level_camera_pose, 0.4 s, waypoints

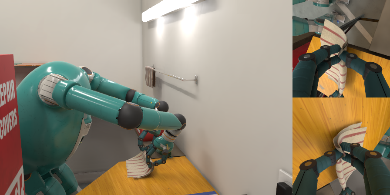R 23 523 1191, -47 87 14, -88 -45 -14, 0, tips 0 -6 144, 12 6 146, -12 7 146. L -13 523 1381, -40 87 -28, 87 46 17, 0, tips 0 4 143, 12 -9 146, -12 -8 146. Base. Camera 1276, 0 18 98, 100 0 0
R506631548453587514412455486000t500500500i500500500m500500500 L497631595460587472587546517000t500500500i500500500m500500500 B500500500

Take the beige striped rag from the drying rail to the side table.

R509636548451586514413453487000t500509495i500492496m500492496 L500636596458586471586548517000t500491496i500509496m500508497
